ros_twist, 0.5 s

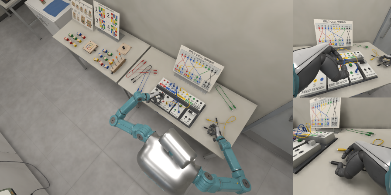R 473 -103 840, -11 74 -67, 99 15 0, 8, tips 17 30 106, 18 62 107, 6 43 74. L 378 321 1061, 6 -70 -71, -100 -9 0, 9, tips 18 -30 106, 18 -64 108, 6 -44 74. Base. Camera -9 -46 2387, 23 34 -91, 63 -77 -13

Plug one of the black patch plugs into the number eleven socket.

right_twist: {linear: {x: -0.006, y: 0.045, z: -0.043}, angular: {x: 0.00, y: 0.00, z: 0.03}}
right_gripper: {position: 0.009}
right_thumb: {thumb_x: 0.000, thumb_y: -0.010, thumb_z: 0.004}
right_index: {index_x: -0.002, index_y: 0.014, index_z: 0.005}
right_middle: {middle_x: 0.000, middle_y: 0.000, middle_z: 0.005}
left_twist: {linear: {x: 0.000, y: 0.000, z: 0.000}, angular: {x: 0.00, y: 0.00, z: 0.00}}
left_gripper: {position: 0.009}
left_thumb: {thumb_x: 0.000, thumb_y: 0.000, thumb_z: 0.000}
left_index: {index_x: 0.000, index_y: 0.000, index_z: 0.000}
left_middle: {middle_x: 0.000, middle_y: 0.000, middle_z: 0.000}
cmd_vel: {linear: {x: 0.000, y: 0.000}, angular: {z: 0.000}}
